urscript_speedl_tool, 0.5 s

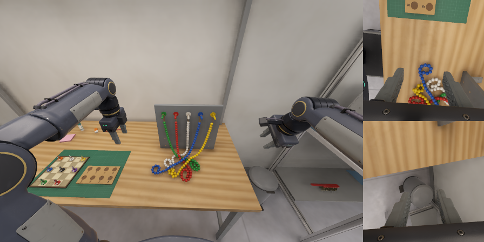R 358 374 368, 1 92 39, 3 -39 92, 40. L -272 376 400, 0 100 0, 3 0 100, 59. Base. Camera 671, 0 59 81, 100 0 0

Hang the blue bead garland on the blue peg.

halt
